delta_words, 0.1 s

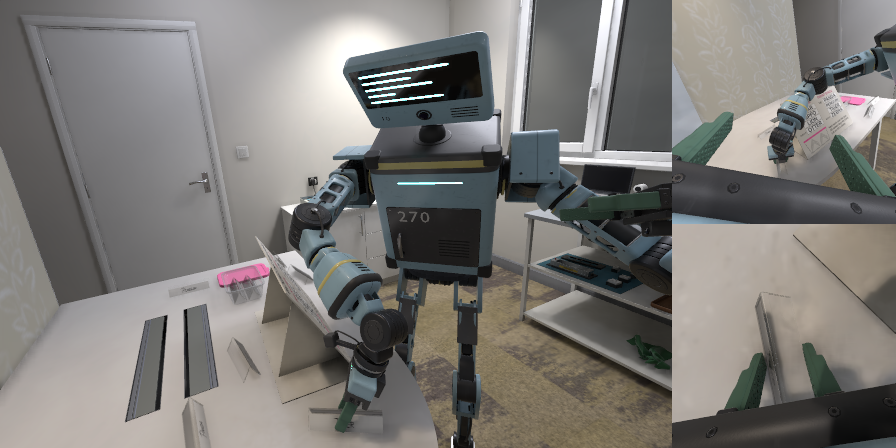R -31 561 525, -44 90 -6, 12 12 99, 42. L 371 157 494, -96 7 28, 28 39 88, 110. Base. Camera 580, -2 29 96, 100 8 0

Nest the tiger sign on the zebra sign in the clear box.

R left 1 up 4 near 3 tipnear 1 close 2 L left 1 near 1 tipaway 0 B500500500
